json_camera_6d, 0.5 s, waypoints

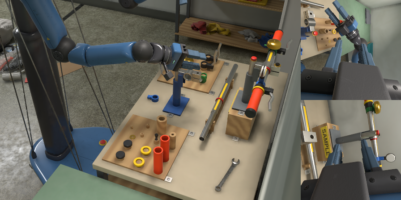R 181 -143 1442, 94 13 33, 33 -63 -71, 42. L 116 -386 1473, -1 93 -38, -44 -34 -83, 37. Base. Camera 1088, -1 -77 -64
{"right": {"position": [0.181, -0.143, 1.442], "rotation": [-0.116, -0.770, 0.627, 0.331, -0.625, -0.707], "gripper": 0.042}, "left": {"position": [0.116, -0.386, 1.473], "rotation": [0.897, -0.155, -0.414, -0.442, -0.345, -0.828], "gripper": 0.037}, "base": [0.000, 0.000, 0.000]}

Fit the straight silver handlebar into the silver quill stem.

{"right": {"position": [0.183, -0.046, 1.522], "rotation": [-0.116, -0.771, 0.626, 0.331, -0.625, -0.707], "gripper": 0.042}, "left": {"position": [0.117, -0.290, 1.553], "rotation": [0.897, -0.155, -0.415, -0.443, -0.343, -0.828], "gripper": 0.037}, "base": [0.000, 0.000, 0.000]}
